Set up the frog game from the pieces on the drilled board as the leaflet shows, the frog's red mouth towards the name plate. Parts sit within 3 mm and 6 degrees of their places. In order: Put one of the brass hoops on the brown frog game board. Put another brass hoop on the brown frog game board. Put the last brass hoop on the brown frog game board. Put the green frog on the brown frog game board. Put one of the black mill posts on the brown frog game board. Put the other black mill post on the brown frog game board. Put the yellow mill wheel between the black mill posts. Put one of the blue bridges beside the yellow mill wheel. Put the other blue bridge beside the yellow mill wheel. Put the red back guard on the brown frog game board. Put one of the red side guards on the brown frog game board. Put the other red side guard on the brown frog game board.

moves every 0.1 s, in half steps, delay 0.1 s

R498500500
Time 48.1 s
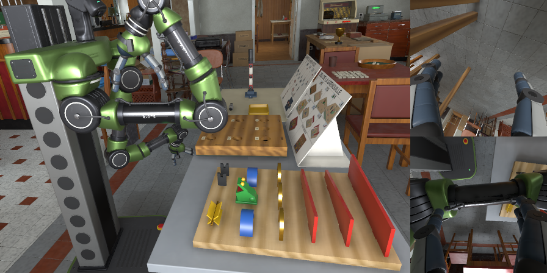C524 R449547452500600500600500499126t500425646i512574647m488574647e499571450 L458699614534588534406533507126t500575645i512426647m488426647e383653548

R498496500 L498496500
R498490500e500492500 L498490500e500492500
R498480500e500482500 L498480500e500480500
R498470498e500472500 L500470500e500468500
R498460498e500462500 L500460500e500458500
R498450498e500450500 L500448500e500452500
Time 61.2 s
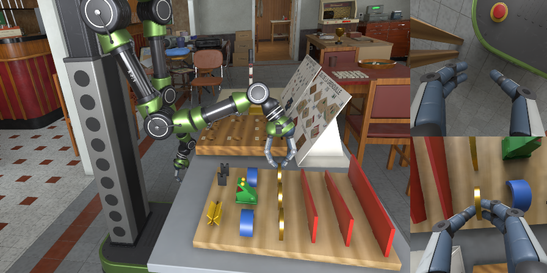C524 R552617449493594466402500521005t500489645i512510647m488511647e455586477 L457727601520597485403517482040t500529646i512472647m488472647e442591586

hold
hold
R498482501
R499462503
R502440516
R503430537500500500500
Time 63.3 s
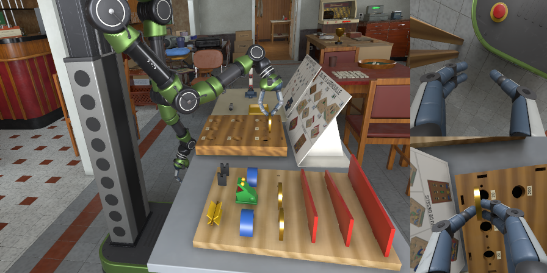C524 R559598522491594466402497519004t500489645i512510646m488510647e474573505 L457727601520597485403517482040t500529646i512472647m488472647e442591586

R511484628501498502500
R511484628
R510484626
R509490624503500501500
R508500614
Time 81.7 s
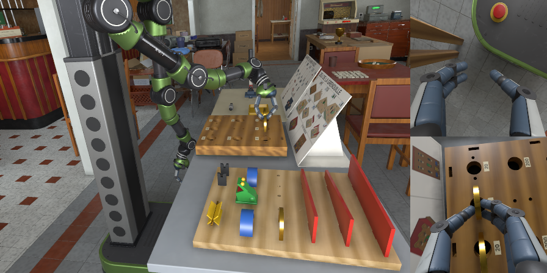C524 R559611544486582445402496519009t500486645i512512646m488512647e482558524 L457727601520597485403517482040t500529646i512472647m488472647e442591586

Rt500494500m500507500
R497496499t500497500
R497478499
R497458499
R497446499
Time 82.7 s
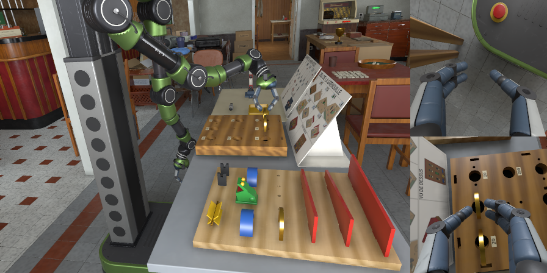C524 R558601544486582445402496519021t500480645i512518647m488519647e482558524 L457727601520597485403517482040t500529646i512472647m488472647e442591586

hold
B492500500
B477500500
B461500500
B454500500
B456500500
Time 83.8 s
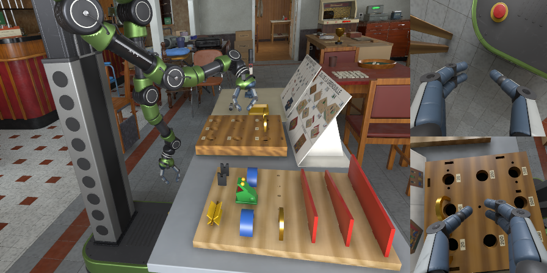C524 R537601547486582444402496519021t500480645i512518647m488519647e460558527 L436727605520597485403517482040t500529646i512472647m488472647e420591589

hold
hold
hold
hold
hold
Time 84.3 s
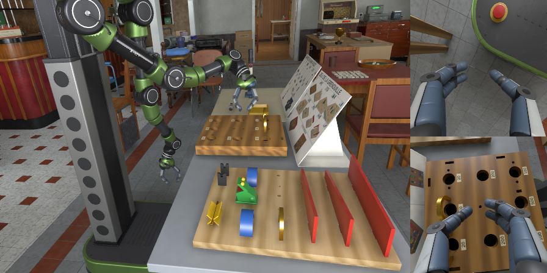C524 R537601547486582445402496519021t500480645i512518647m488519647e460558527 L436727604520597485403517482040t500529646i512472647m488472647e420591589

hold
hold
hold
R498498471
R499498441
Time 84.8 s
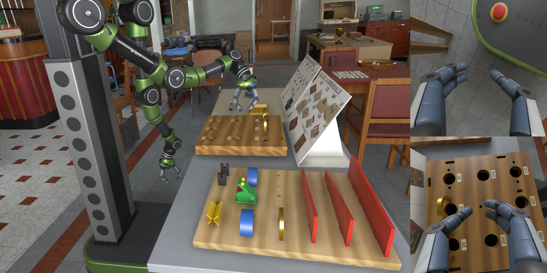C524 R537601547486582445402496519021t500480645i512518647m488519647e460558527 L436727605520597485403517482040t500529646i512472647m488472647e420591589

R501498404
R500496385
R499496370499500498500
R500496366
R502498365
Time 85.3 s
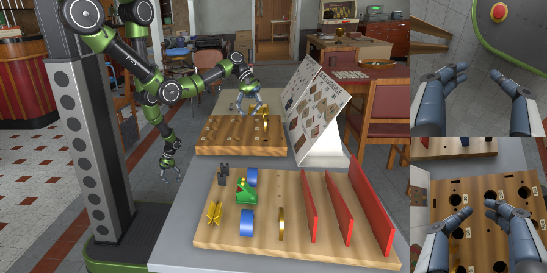C524 R538601525486582445402496519021t500480645i512518647m488519647e456568516 L436727604520597485403517482040t500529646i512472647m488472647e420591589

R502498365
R502498365499502498500
R500496366
R500496366
R500496366497500499500
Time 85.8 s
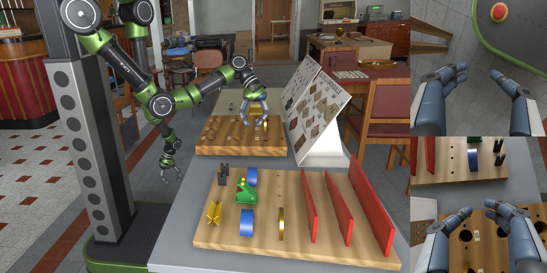C524 R539601496486583445402497520021t500480645i512518647m488519647e451576502 L436727604520597485403517482040t500529646i512472647m488472647e420591589

R502496365
R500498366
R502498365499500498500
R500498366
R502496365
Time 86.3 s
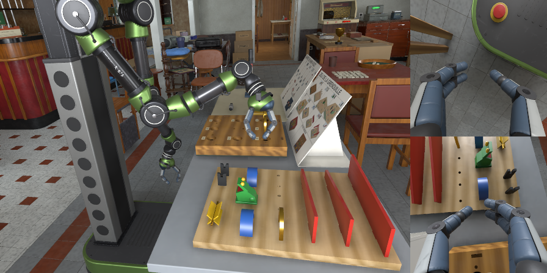C524 R540600466487582445402498520021t500480645i512518647m488519647e448580490 L436727604520597485403517482040t500529646i512472647m488472647e420591589

R500496366499500498500
R500496366
R500498366
R500498368499500498500
R500498368499500496500
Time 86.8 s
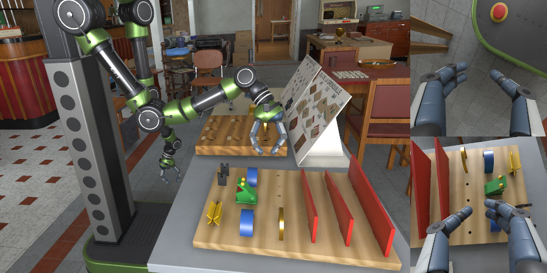C524 R540600437487582445402498520021t500480645i512518647m488519647e448580480 L436727604520597485403517482040t500529646i512472647m488472647e420591589

R502496367
R502494367
R500496368
R499500377
R498514403499500498500
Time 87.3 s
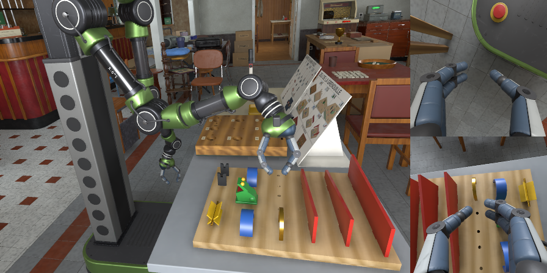C524 R541600408488582444402499521021t500480645i512518647m488519647e451578469 L436727604520597485403517482040t500529646i512472647m488472647e420591589

R500528436
R499534468
R498530488
R499524498
R499522503
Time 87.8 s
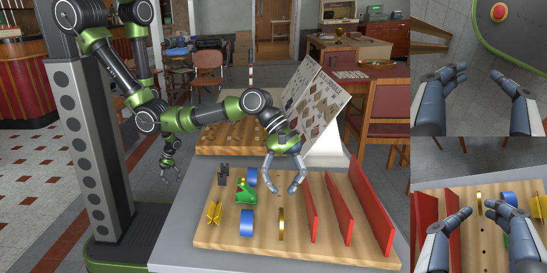C524 R541606396488582444402500521021t500480645i512518647m488519647e452576463 L436727604520597485403517482040t500529646i512472647m488472647e420591589

R499514503
hold
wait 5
R499498503
hold
hold
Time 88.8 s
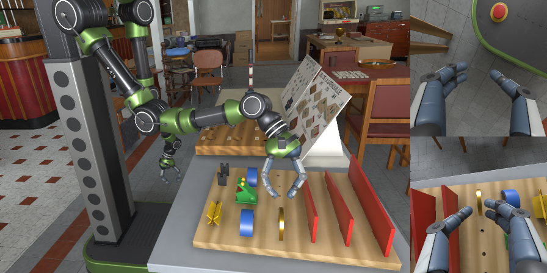C524 R541608396489582444402500520021t500480645i512518647m488519647e451576463 L436727604520597485403517482040t500529646i512472647m488472647e420591589

hold
R497520497
R495542491498500501500t500503500i500496500m500495499
R492558490t500504500i500495500m500494499
R495552491t500504500i500495500m500494500
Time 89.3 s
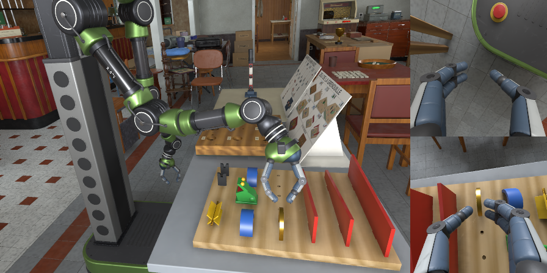C524 R541613396488582444402500521018t500482645i512517647m488517647e451576463 L436727604520597485403517482040t500529646i512472647m488472647e420591589

R496534495t500504500i500495500m500495500
Rt500504500i500495500m500496500
Rt500504500i500495500m500495500
R498500501t500499500i500498500m500499500
Rt500506498i500495498m500495498
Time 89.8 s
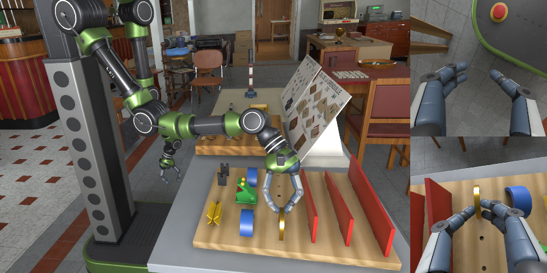C524 R541618395488582444402500521007t500486646i512511647m488511647e450577463 L436727604520597485403517482040t500529646i512472647m488472647e420591589

Rt500514493i500490495m500490495
Rt500519490i500486493m500486493
Rt500517491
Ri500486494
Rt500516493
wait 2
R498480501
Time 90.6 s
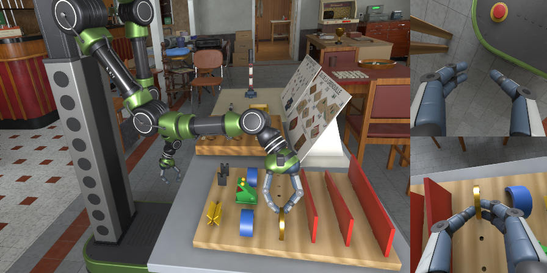C524 R541619395488582444402500521004t500488644i512510646m488510646e450577463 L436727604520597485403517482040t500529646i512472647m488472647e420591589

R500460504
R501438519
R503428544
R507440578
R512460608
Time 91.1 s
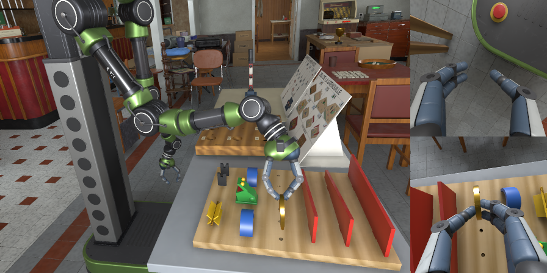C524 R541609399489582444402500520004t500488644i512510646m488510646e450577464 L436727604520597486403517482040t500529646i512472647m488472647e420591589

R513478627501500502500
R513484634
R513484634
R515484633501500502500
R515484633
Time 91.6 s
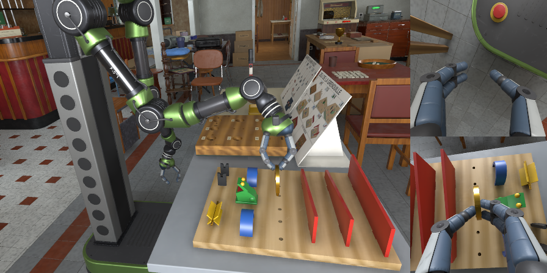C524 R544604427488582444402500520004t500488644i512510646m488510646e450579474 L436727604520597485403517482040t500529646i512472647m488472647e420591589

R515484633501500502500
R515484633501500502500
R515484633
R513484634501500502500
R513486634
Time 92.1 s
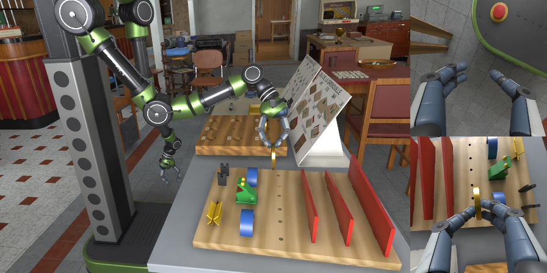C524 R548601456487582444402498520004t500488644i512510646m488510646e453577485 L436727604520597485403517482040t500529646i512472647m488472647e420591589

R513484634501500502500
R515484633
R515484633501500502500
R514486631
R512484632
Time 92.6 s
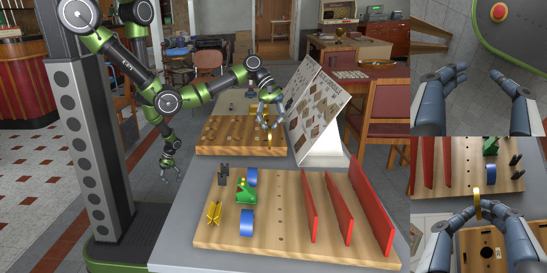C524 R551598485486582444402497520004t500488644i512510646m488510646e459572497 L436727604520597485403517482040t500529646i512472647m488472647e420591589

R512484632503500501500
R513488629
R513498621
R508518591
R504538556
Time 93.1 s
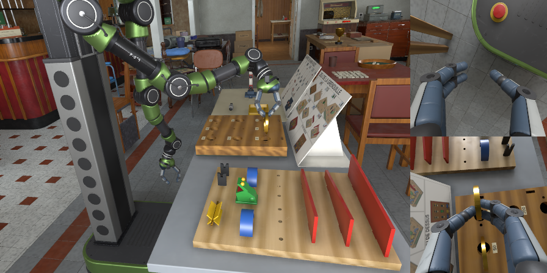C524 R554596514485582444402496520004t500488644i512510646m488510646e466562511 L436727604520597485403517482040t500529646i512472647m488472647e420591589

R500542523
R500534506
R497526499
R497522499i500485493
R497514499
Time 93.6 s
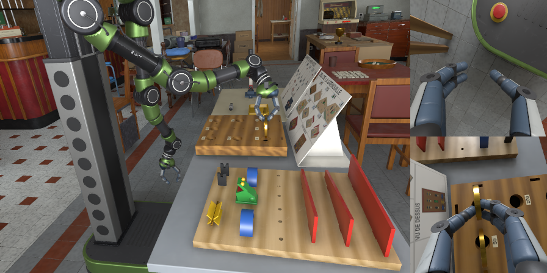C524 R555604519485582445402496520004t500488644i512510646m488510646e468559514 L436727604520597485403517482040t500529646i512472647m488472647e420591589

hold
hold
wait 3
R497498497
hold
hold
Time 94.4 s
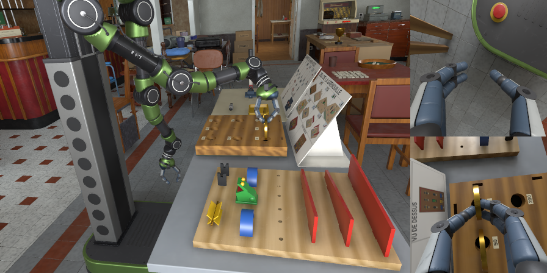C524 R555606519486582445402496520004t500488644i512510646m488510646e468559514 L436727604520597485403517482040t500529646i512472647m488472647e420591589

R499498496
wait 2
R497498499
R497502499498498501500
R497506499496498501500
R497510497
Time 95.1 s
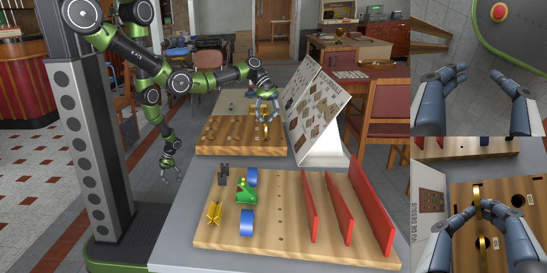C524 R555606518486582445402496520004t500488644i512510646m488510646e468559514 L436727604520597485403517482040t500529646i512472647m488472647e420591589

R497510499
R497510499
R497510499
R497510499
R497512499
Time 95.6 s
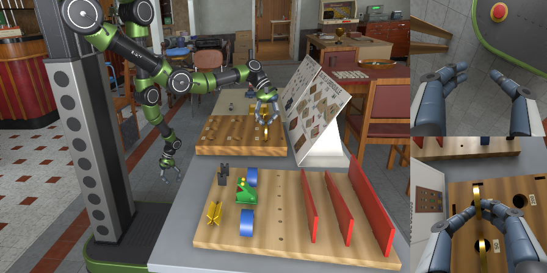C524 R554609518485581443402496519004t500488644i512510646m488510646e468559514 L436727604520597485403517482040t500529646i512472647m488472647e420591589

R497512499
R497512499
hold
hold
hold
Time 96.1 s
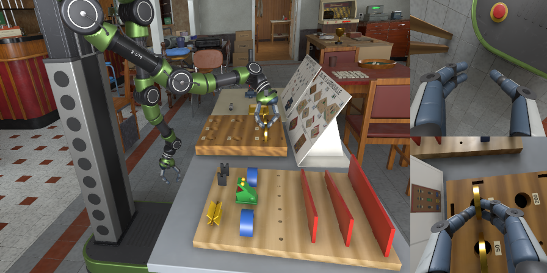C524 R554611518486581443402496519004t500488644i512510646m488510646e468559515 L436727604520597485403517482040t500529646i512472647m488472647e420591589

R497500499t500509496i500490496m500492497
R497498499t500502499i500498499m500498499
Rt500499500i500501500m500501500
R497498497t500498500i500503500m500503500
Rt500497500i500503500m500503500
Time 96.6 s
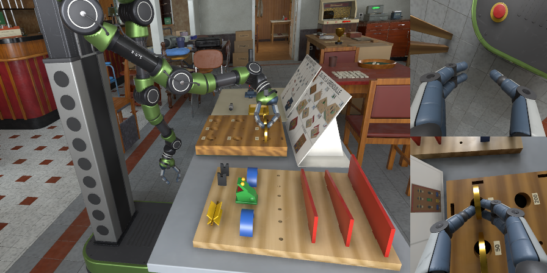C524 R554611518486581443402496519008t500487644i512511647m488511646e468559515 L436727605520597485403517482040t500529646i512472647m488472647e420591589

Rt500495500i500506500m500506500
Rt500495500
R497496499t500497501i500504500
R497480499m500502500
R497460499
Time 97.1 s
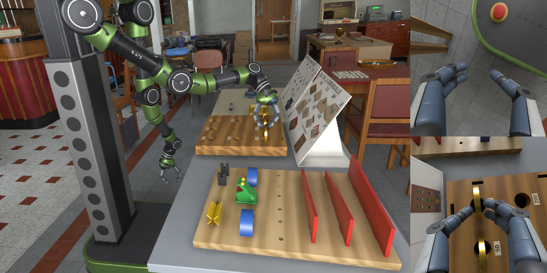C524 R554611518485581443402496519019t500481645i512517647m488517646e468559514 L436727604520597485403517482040t500529646i512472647m488472647e420591589

R497448499i500501500
R497446499
R497460499
hold
hold
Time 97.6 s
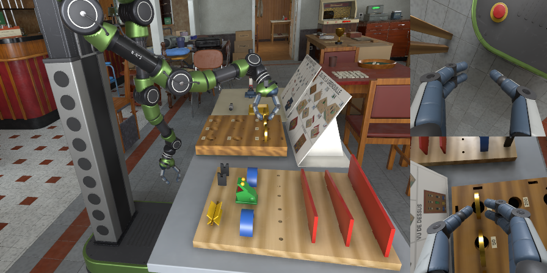C524 R554602518486581443402496519020t500481645i512518647m488518646e468559514 L436727604520597485403517482040t500529646i512472647m488472647e420591589

hold
hold
B500502500
B498508500
B495519500
B492532500
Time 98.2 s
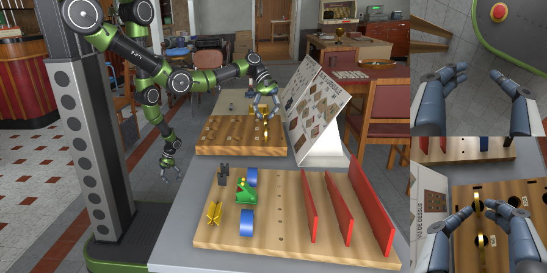C524 R554601519485581443402496519020t500481645i512518647m488518646e468559516 L436727606520597486403517482040t500529646i512472647m488472647e420591590

B490543500
B488551500
B487557500
B486562499
B485564499
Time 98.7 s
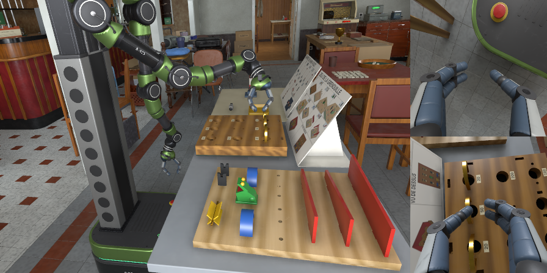C524 R552601546485581443402496519020t500481645i512518647m488518646e466559539 L434727632520597485403517482040t500529646i512472647m488472647e419591613

B485563499
B486560500
B487556500
B488549500
B490540500
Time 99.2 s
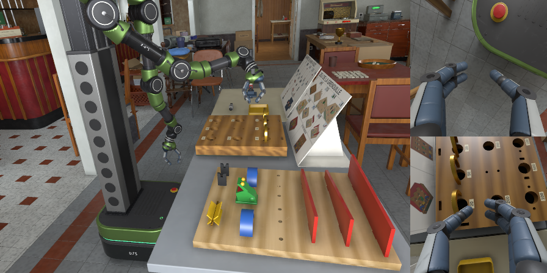C524 R550601578485581443402496519020t500481645i512518647m488518646e464559571 L432727664520597485403517482040t500529646i512472647m488472647e416591646

B493529500
B496518500
hold
hold
hold
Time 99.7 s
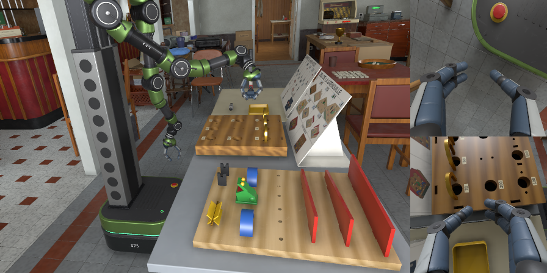C524 R549601589485581443402496519020t500481645i512518647m488518646e463559585 L431727675520597485403517482040t500529646i512472647m488472647e415591660

hold
hold
hold
hold
hold
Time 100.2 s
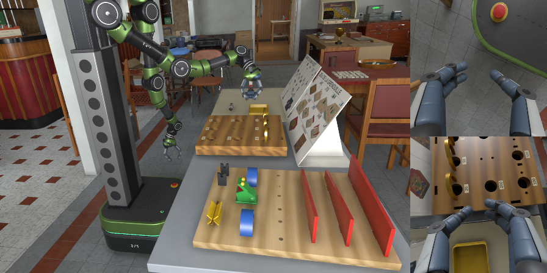C524 R549601589485581443402496519020t500481645i512518647m488518646e463559585 L431727675520597485403517482040t500529646i512472647m488472647e416591660

hold
R493498470502508495500t500494500i500506500m500506500
R487496441505514490500t500485500i500514500m500515500
R479496403509524484500
R475496379512530481500i500509500
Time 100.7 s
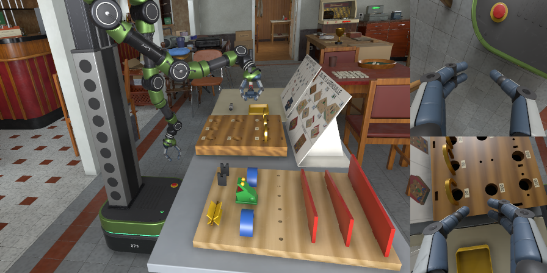C524 R548601583486583445403499524038t500472646i512527647m488527646e462562583 L431727675520597485403517482040t500529646i512472647m488472647e416591660

R473498365514534480500
R473498363512534481500
R473496363511534479500
R473496363511534479500
R472496361511534479500
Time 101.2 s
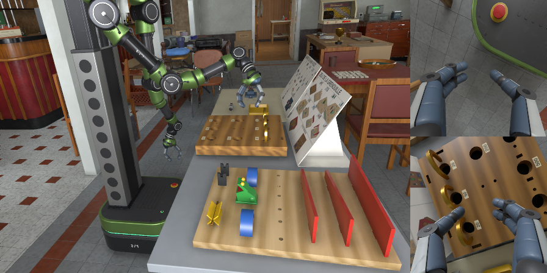C524 R543601554487590458413510548050t500466645i512533647m488533646e454572568 L431727675520597485403517482040t500529646i512472647m488472647e416591660

R472496361511536479500
R473496363513536478500
R473496363513534478500
R471496364511534479500
R471496364511534479500
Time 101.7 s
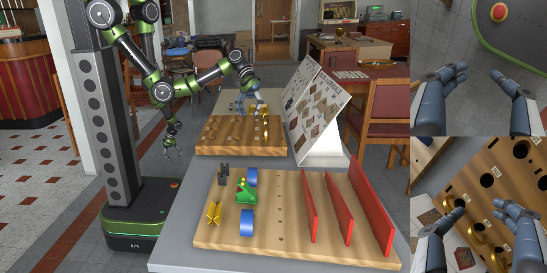C524 R538600524493595470431516570050t500466645i512533647m488533646e448577555 L431727675520597485403517482040t500529646i512472647m488472647e416591660

R471496364511534479500
R473498363513534478500
R473496363511534479500
R473496363511536479500
R472496366511536479500
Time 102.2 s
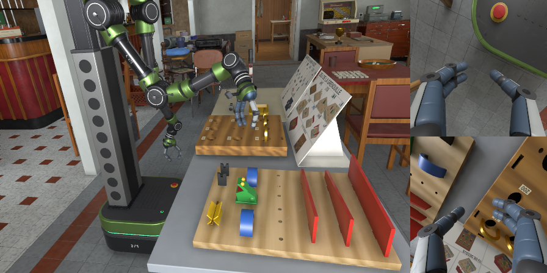C524 R533600494502598481454518587050t500466645i512533647m488533646e445579542 L431727675520597485403517482040t500529646i512472647m488472647e416591660

R472496366513534478500
R472498366513534478500
R471498364511534477500
R471496364511534477500
R470496366511534479500
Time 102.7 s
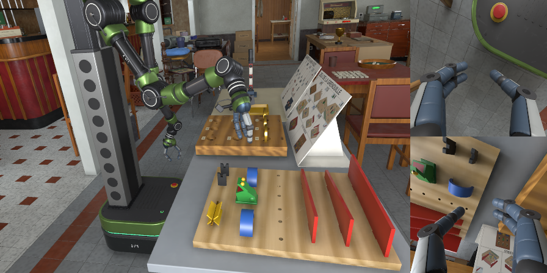C524 R527600465514598489482514597050t500466645i512533647m488533646e445576529 L431727675520597485403517482040t500529646i512472647m488472647e416591660

R472496366513534478500
R472496366511536479500
R472496367511536479500
R472498374511534479500
R476512400508526482500
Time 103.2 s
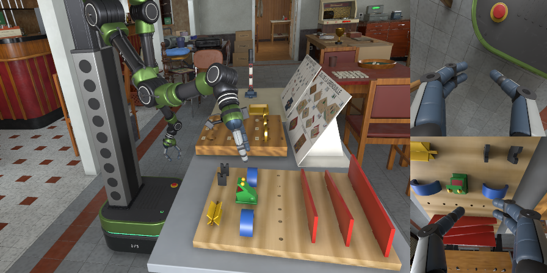C524 R522600435527596493510504599050t500466645i512533647m488533646e446569514 L431727675520597485403517482040t500529646i512472647m488472647e416591660

R483528432506518487500
R489534466
R495530487
R497524499
R499522503
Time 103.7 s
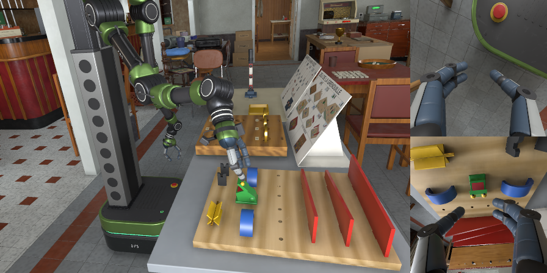C524 R520606422533594494520499598050t500466645i512533647m488533646e445564505 L431727675520597485403517482040t500529646i512472647m488472647e416591660

R499514503
hold
hold
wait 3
R500496504
R500496506
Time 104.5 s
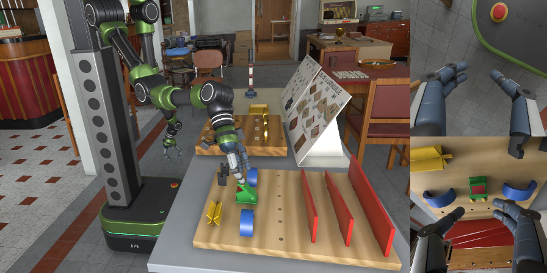C524 R520608423533594494520500598050t500466645i512533647m488533646e445564506 L431727675520597485403517482040t500529646i512472647m488472647e416591660

hold
hold
hold
R501516502
R503538501
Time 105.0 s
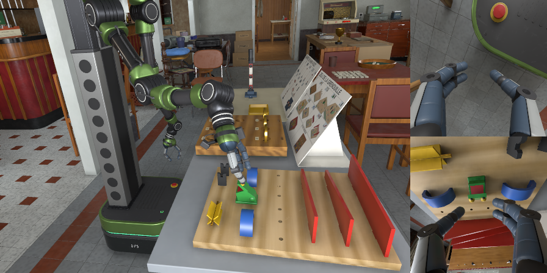C524 R520608423533594493520500598050t500466645i512533647m488533646e445564506 L431727675520597485403517482040t500529646i512472647m488472647e416591660

R504556500497502499500
R504562500t500504500i500496500m500496500
R503560501t500505500i500495500m500495500
R501550502500500500500t500505500i500495500
R499532503t500505500i500495500m500495500
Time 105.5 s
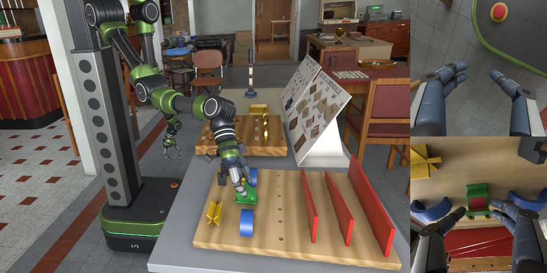C524 R521621423534594492521500598043t500470646i512529647m488530646e445564506 L431727675520597485403517482040t500529646i512472647m488472647e416591660

Rt500505500i500495500m500495500
R499502503t500505500i500495500
Rt500502500i500495500m500496500
Rt500499500i500499500m500495500
Rt500506498i500496499m500497499
Rt500513496i500492497m500494498
Rt500518494i500488496m500490497
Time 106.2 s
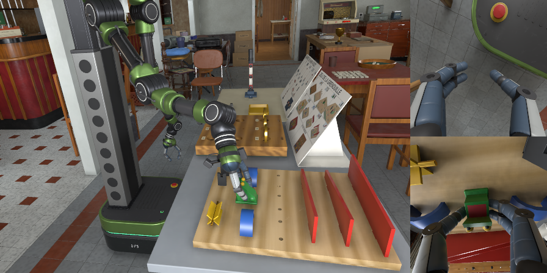C524 R521624423534594493521500598033t500474645i512524647m488524646e446564506 L431727675520597485403517482040t500529646i512472647m488472647e416591660

Rt500516495
Rm500489497
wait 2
R498478501
R500460504
R499432515
R500420534
